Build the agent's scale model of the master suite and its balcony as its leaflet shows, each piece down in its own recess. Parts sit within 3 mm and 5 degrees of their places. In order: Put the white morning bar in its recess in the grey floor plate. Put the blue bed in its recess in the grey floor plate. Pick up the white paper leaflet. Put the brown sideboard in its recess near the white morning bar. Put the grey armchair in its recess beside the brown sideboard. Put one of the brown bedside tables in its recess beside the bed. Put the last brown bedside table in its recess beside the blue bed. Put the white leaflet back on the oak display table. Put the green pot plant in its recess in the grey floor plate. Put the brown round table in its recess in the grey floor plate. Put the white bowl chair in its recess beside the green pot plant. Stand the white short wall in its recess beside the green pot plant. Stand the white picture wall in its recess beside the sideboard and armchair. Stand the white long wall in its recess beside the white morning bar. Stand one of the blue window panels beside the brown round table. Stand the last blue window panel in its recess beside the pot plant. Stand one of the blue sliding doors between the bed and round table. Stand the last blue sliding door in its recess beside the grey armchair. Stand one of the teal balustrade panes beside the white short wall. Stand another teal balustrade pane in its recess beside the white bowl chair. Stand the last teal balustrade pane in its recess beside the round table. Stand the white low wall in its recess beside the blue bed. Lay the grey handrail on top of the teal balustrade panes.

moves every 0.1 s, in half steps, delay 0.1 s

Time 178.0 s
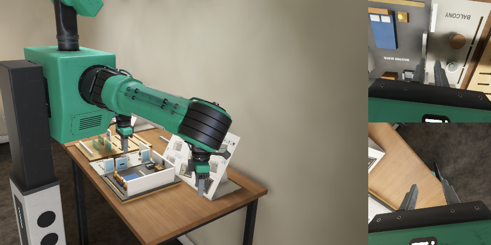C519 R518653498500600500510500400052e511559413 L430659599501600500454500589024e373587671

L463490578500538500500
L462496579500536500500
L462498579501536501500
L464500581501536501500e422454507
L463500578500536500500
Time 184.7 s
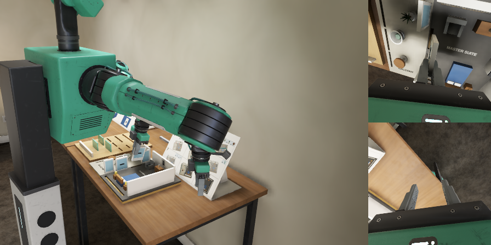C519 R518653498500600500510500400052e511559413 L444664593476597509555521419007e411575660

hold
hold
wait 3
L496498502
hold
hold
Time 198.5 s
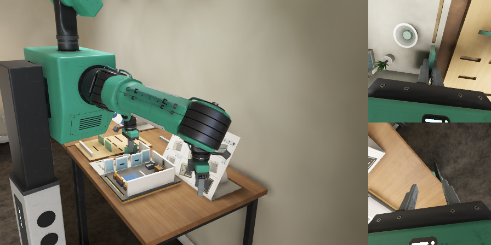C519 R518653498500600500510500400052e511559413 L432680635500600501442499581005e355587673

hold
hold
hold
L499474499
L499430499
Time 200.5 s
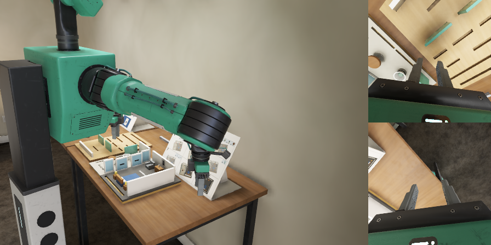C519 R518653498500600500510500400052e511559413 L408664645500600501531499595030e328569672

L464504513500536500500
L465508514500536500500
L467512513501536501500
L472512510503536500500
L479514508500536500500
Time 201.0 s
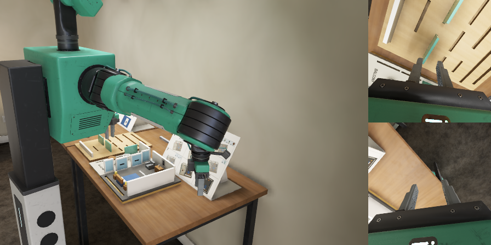C519 R518653498500600500510500400052e511559413 L399666649500600502562499579030e319568669

L485516505500538500500
L489516503500538500500
L494512500500528500500
hold
L499500499501502499500
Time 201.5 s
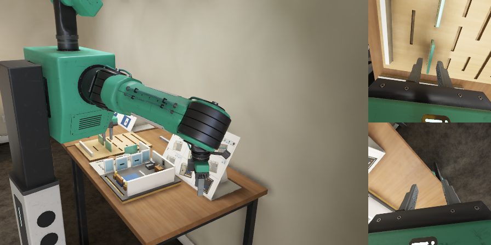C519 R518653498500600500510500400052e511559413 L397670650500600501581500559030e319568669

hold
hold
L499512501
L499528504
L499540501
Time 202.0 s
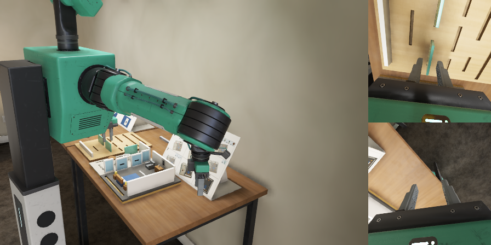C519 R518653498500600500510500400052e511559413 L397673650500600502581499559030e320569669

L499542499500500500490e526514507
L497536497
L499522499
L497510500
hold
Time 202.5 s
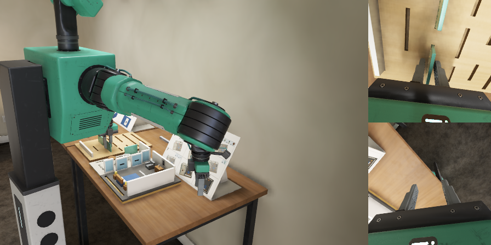C519 R518653498500600500510500400052e511559413 L397682650500600502581499559020e324572671

L499500499
L499500499500500500480
hold
hold
hold
hold
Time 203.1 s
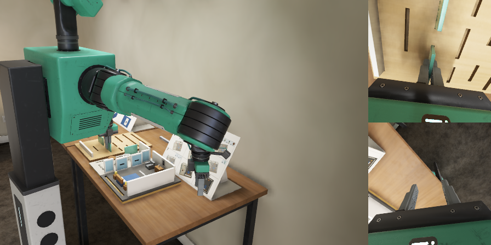C519 R518653498500600500510500400052e511559413 L397682650500600502581499559005e324572671

hold
L499474499
L500452497501498499500
L502454491500484497500
L507468487501470496500
L512474481501466496500
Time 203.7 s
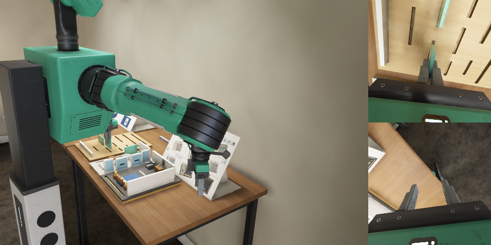C519 R518653498500600500510500400052e511559413 L398673649502600502573497568005e320570669

L515478475501464496500
L516480474501464496500
L514482473501464496500
L516482471503464494500e519502506
L516484471503464494500e520502508
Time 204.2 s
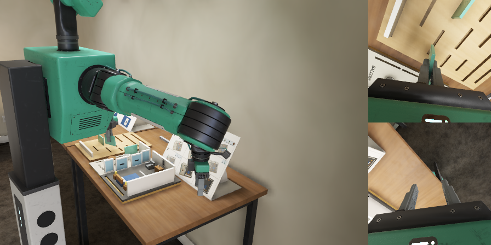C519 R518653498500600500510500400052e511559413 L402668642505600505548494587005e321571670

L516484471503464497500e521512506
L516484471503464497500e524514506
L514486473504464496500
L516486471504466496500
L516488471504464496500
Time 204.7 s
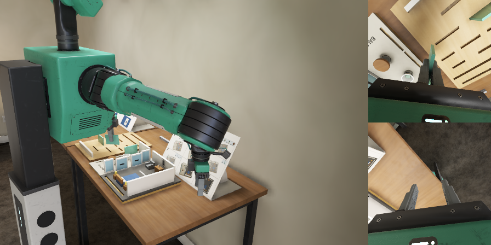C519 R518653498500600500510500400052e511559413 L407664634507599511512488599005e329575672

L516490471506464497500
L514492470504464498500
L516496471504464498500
L513504471504464498500
L513508474506464497500
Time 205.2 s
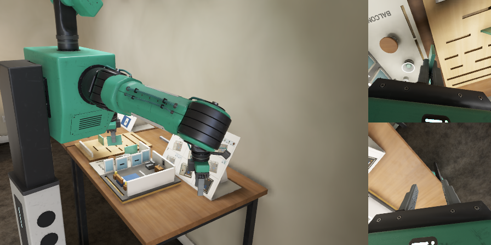C519 R518653498500600500510500400052e511559413 L412663626504598517477484596005e340582673

L509514478507464498500e544530500
L505518486506464500500
L502518491506464500500
L500518494506466500500
L498522496503476500500
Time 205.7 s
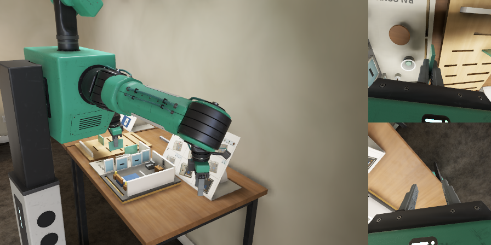C519 R518653498500600500510500400052e511559413 L414667622498597523446480581005e349591671

L497524497503486500500
L499516499
L497504500500498500500
L497500500
hold
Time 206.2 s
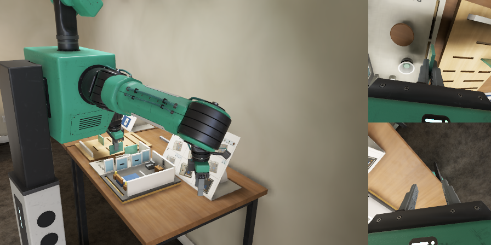C519 R518653498500600500510500400052e511559413 L414671622496597524440479577005e350594670

L500502500
L503514503
L504526504
L503524503
L499518501
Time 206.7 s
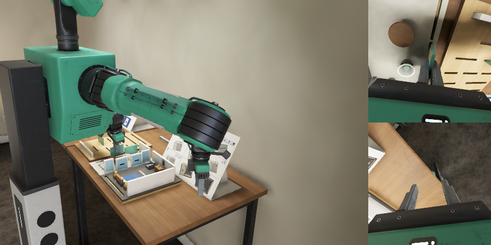C519 R518653498500600500510500400052e511559413 L415676623496597524440479577005e351596670

L497512500
L499508499e503498503
L500504497
L500504497
L498502496
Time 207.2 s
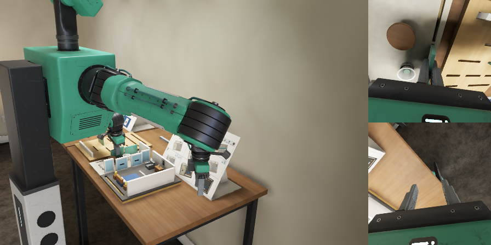C519 R518653498500600500510500400052e511559413 L415678623496597524440478577005e352596669

L497500494497500497500
L494500495490500490500
L491502498480502487500
L493504499473504488500
L494506500470502494500
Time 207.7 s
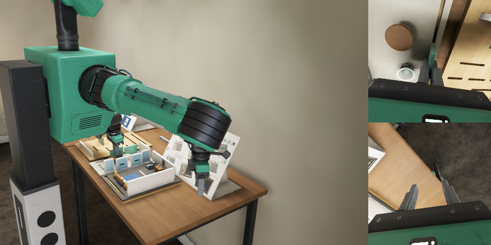C519 R518653498500600500510500400052e511559413 L415679623504599512441493580005e343593670

L496510502478500504500
L499512501486500509500
L500508500493500507500
hold
hold
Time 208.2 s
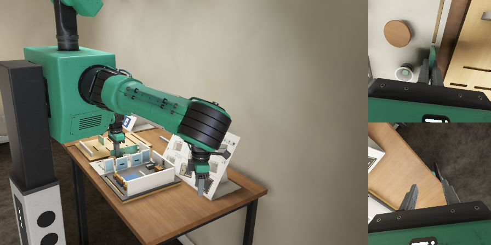C519 R518653498500600500510500400052e511559413 L415680623500600500441500581005e342591670

hold
L496504499499500501513
hold
hold
L499500499
L499492499
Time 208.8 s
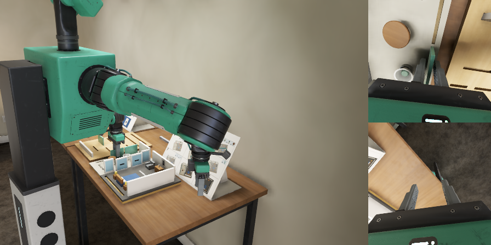C519 R518653498500600500510500400052e511559413 L415681623499600500441500581018e342592670

L500454500e498476509
L499418501500498500500e491458513
L490424510499486501500
L481450521497472503512
L474472531497466503500
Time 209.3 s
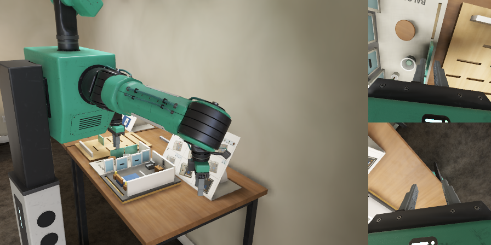C519 R518653498500600500510500400052e511559413 L414667625499600499435500576018e337583672

L469484537496466504500
L468490541494466503500
L468492541494466503500
L469494539497466503500
L470498541497466503500
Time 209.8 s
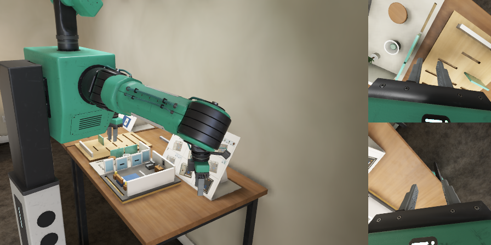C519 R518653498500600500510500400052e511559413 L405663636497600494414500551030e323578669

L470498541496466502500
L470498541494468500500
L469498539494468500500
L470498541496466502500
L470498541496466502500
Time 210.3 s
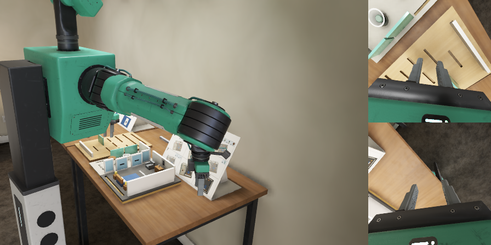C519 R518653498500600500510500400052e511559413 L397663647498599488402501521030e312573665

L470500541494466500500
L470500541494466500500
L470500541494466500500
L470500541496466499500
L470502541496466499500
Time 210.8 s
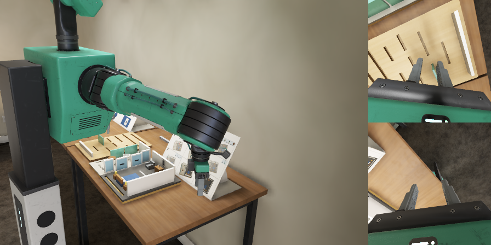C519 R518653498500600500510500400052e511559413 L389663659503598483401501488030e303568661

L470504541496466499500
L472508539496468499500
L476512535496468499500
L481514529496466499500
L488518519496466496500
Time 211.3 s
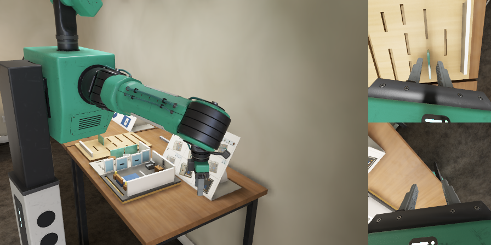C519 R518653498500600500510500400052e511559413 L382666670510598480410501457030e298566658

L493518510496468496500
L496510504499480499500
hold
hold
hold
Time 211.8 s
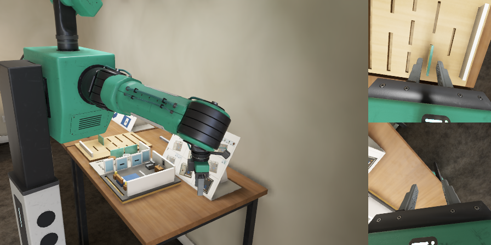C519 R518653498500600500510500400052e511559413 L381669672515597481419501441030e298565657

hold
L500516497499500501500
L498534496497500500500
L498542496
L499542499500500500490e523516513
L499536499
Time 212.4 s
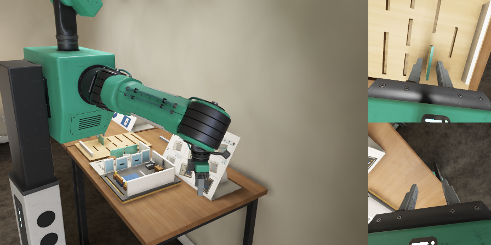C519 R518653498500600500510500400052e511559413 L381676671515597479419500441028e301569660

L499522501
L497510497
hold
hold
L499500499500500500480
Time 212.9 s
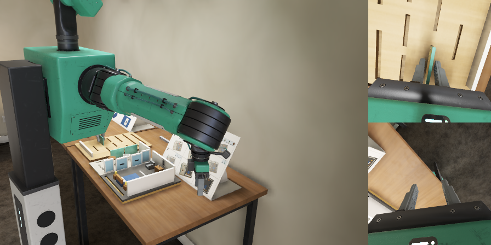C519 R518653498500600500510500400052e511559413 L381681671515597479419500441020e303570660

hold
hold
hold
hold
hold
L500474500
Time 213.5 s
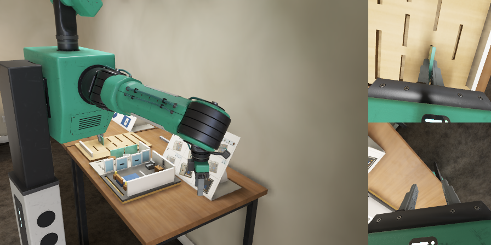C519 R518653498500600500510500400052e511559413 L381681671515597479419500441005e303570660

L500452497500502500500
L502454480500516503500
L506468464500530506500
L511478453500534506500
L512486449500536506500
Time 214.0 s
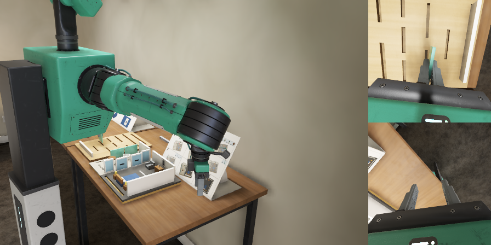C519 R518653498500600500510500400052e511559413 L382672665508597478410497457005e301568660

L512492446500536506500
L511492444500536506500
L511494444502536504500
L511494447502534504500
L511496447502534504500
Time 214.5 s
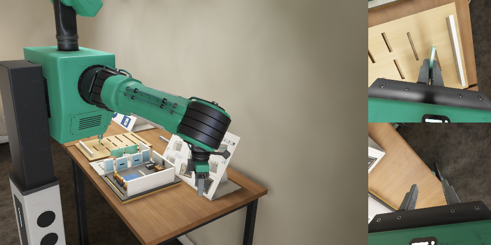C519 R518653498500600500510500400052e511559413 L386670650495598478401493490005e306571663

L511496447502536504500e539514517
L512496446502536504500
L512494449502534504500
L511496447503534506500
L512496449504536504500
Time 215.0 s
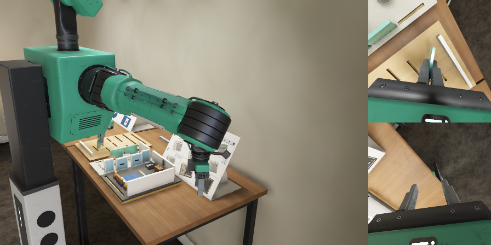C519 R518653498500600500510500400052e511559413 L390669636484597484403488523005e316576667

L512496449503536503500
L512496449503534503500
L512498449504536504500
L514498450506536503500
L514498450504534501500e565526509
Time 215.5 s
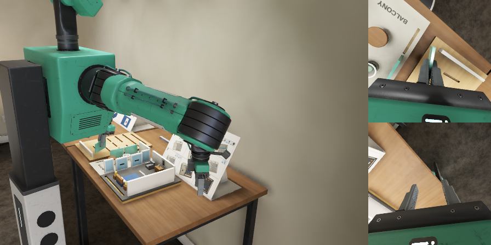C519 R518653498500600500510500400052e511559413 L394669622477597495417483554005e331584670

L511500453504534501500
L508500461504536501500
L507502469504534501500
L507508471504524501500
L506512476501514501500
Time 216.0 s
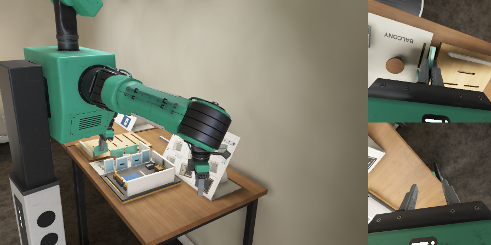C519 R518653498500600500510500400052e511559413 L397670612476597507437479575005e346591671

L502508486500506500500
hold
hold
hold
L503514503
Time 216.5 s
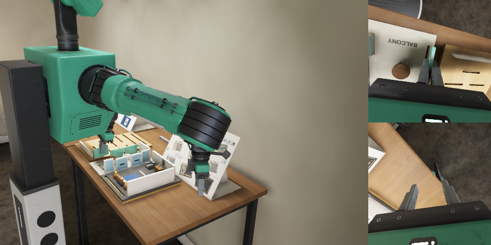C519 R518653498500600500510500400052e511559413 L398671610476597507439479577005e348593670

L506528505
L504526504
L500518503
L497512500
L496510499
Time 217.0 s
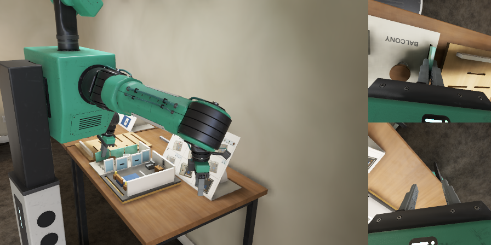C519 R518653498500600500510500400052e511559413 L399677611476597507439479577005e349595670

L497506497
L498502496
L498500496
L498500493497502497500
L494500495490502490500e478484504
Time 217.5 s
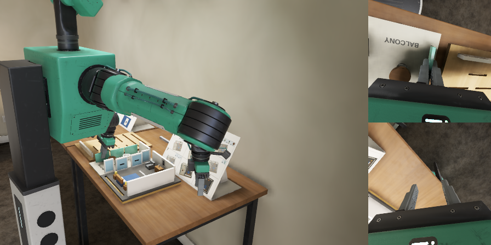C519 R518653498500600500510500400052e511559413 L399678610476597508440479577005e349596669

L491500498480502487500
L492504500473502488500
L493506502472502495500
L496510502478502504500
L499512501486500509500
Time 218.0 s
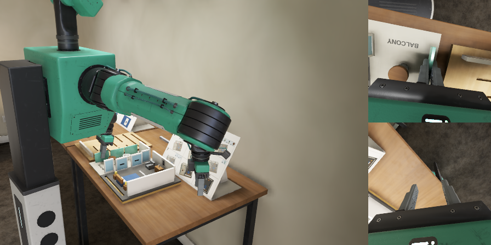C519 R518653498500600500510500400052e511559413 L398679611483598488441500581005e339590670

L500508500493500507500
L499506499
hold
hold
L496506499499500501513
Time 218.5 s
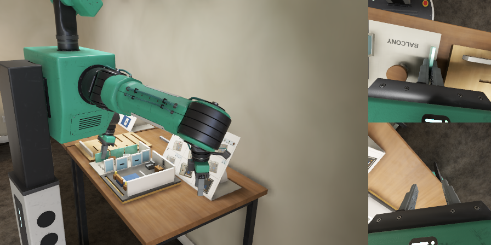C519 R518653498500600500510500400052e511559413 L398680612479597485441500581005e340590670

hold
hold
hold
L499490499
L500452500
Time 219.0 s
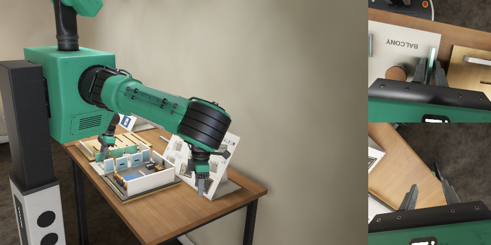C519 R518653498500600500510500400052e511559413 L398680611479596485441500581018e340590670

L499418501501502499500
L489428509501514496500
L480454519501528496516
L471474528501534496500
L469486534503534494500e466468499
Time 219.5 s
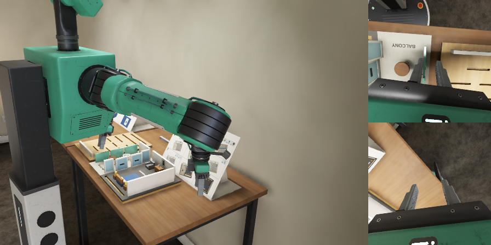C519 R518653498500600500510500400052e511559413 L395665615479597489456501590034e333582671

L466494537503534494500
L465498535501534496500
L465498535501534496500
L466500534503534494500
L467502535501534493500
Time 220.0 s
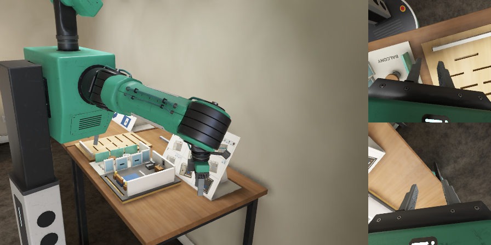C519 R518653498500600500510500400052e511559413 L385664626482598498488500599034e320574669

L467502535500532494500
L466502537500532494500
L467502535501534493500
L466502534501534493500
L466504534500534494500
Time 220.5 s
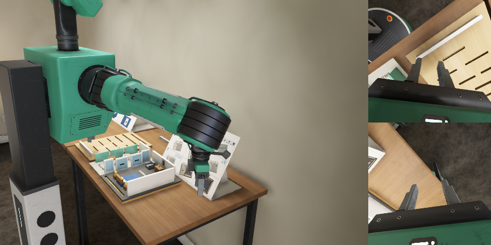C519 R518653498500600500510500400052e511559413 L376665636488599502520500598034e305568662

L467504535500534494500
L469504534497532494500
L469506531497532494500
L467506532500534494500
L469508531500534494500
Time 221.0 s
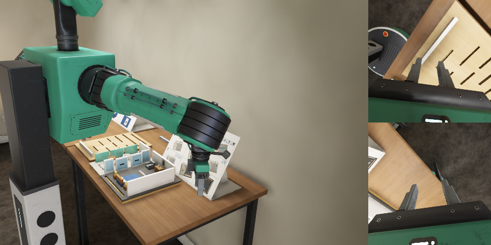C519 R518653498500600500510500400052e511559413 L368667645494600503551500586034e293562654

L470512529497534494500
L473516527496534496500
L480518522497532494500
L488518513497532494500
L492518506497532497500
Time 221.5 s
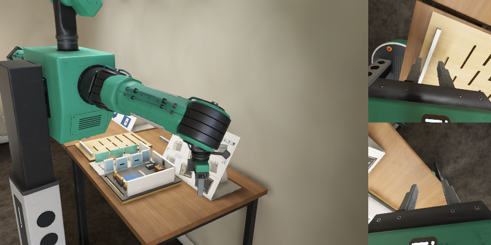C519 R518653498500600500510500400052e511559413 L361671652499600501575500566034e288559650

L496512502499520499500
L497502500
hold
hold
L499514499
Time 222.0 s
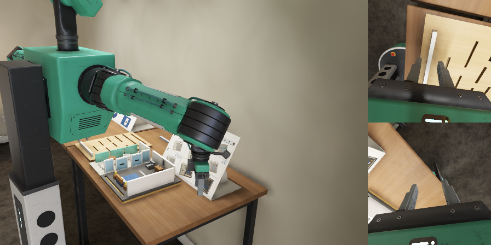C519 R518653498500600500510500400052e511559413 L361673652499600500581500559034e288560650

L499530501501500499500
L499538501
L497536500501500501490
L499528499
L497520497
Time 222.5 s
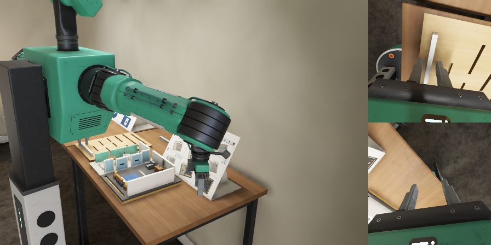C519 R518653498500600500510500400052e511559413 L361682653499600501581500559024e293563654

L500510497
hold
hold
L499498499500498500476
hold
hold
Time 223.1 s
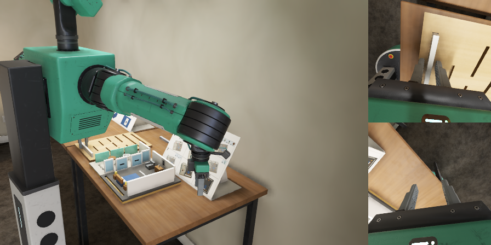C519 R518653498500600500510500400052e511559413 L361683652499600501581500559009e294564655

hold
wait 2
L499476499
L499448499
L503424494499502499500
L509410487497502500500
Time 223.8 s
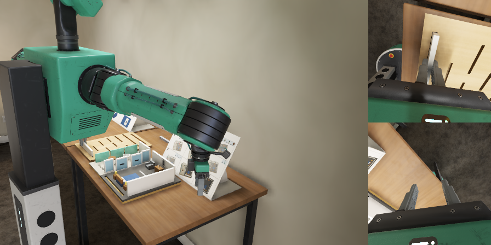C519 R518653498500600500510500400052e511559413 L361676652499600501581500559009e289560650

L524408474496500502500
L539418460494500503500
L555438447494500503500
L565460435494502503500
L572480428494502503500
